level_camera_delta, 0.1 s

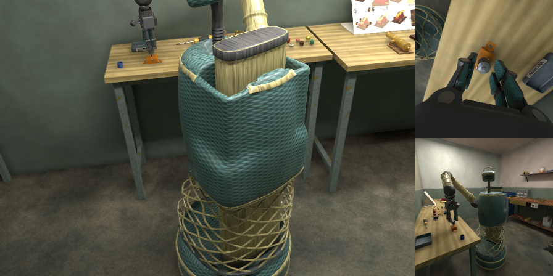R -324 687 1810, -1 100 0, -35 0 94, 38. Base. Camera 1631, -3 57 82, 100 6 0

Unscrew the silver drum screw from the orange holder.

R500500499500500500477 B500500500
